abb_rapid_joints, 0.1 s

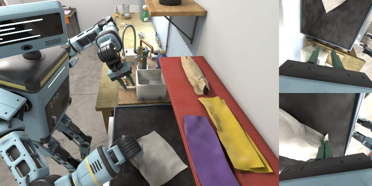R joints 75 41 -49 87 -96 99 -63, 513 -240 29, -8 33 -94, -98 -20 2, 2. L joints 131 20 -96 105 89 -88 2, 477 51 211, 42 6 -91, -90 -14 -42, 38. Torso joints 484. Base. Camera 590 -599 746, -6 74 -67, 100 9 0
T_ROB_R: MoveAbsJ [74.5,41.1,-48.8,87.5,-95.6,99.3,-62.8], vmax, fine, tool0;
T_ROB_R: g_MoveTo 2.1;
T_ROB_L: MoveAbsJ [131.3,20.4,-96.1,104.9,89.1,-87.6,2.4], vmax, fine, tool0;
T_ROB_L: g_MoveTo 37.8;
Set_torso [484.1];
Set_base [0.0,0.0,0.0];

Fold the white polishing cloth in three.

T_ROB_R: MoveAbsJ [74.7,41.2,-48.9,87.1,-95.1,99.9,-64.0], vmax, fine, tool0;
T_ROB_R: g_MoveTo 4.2;
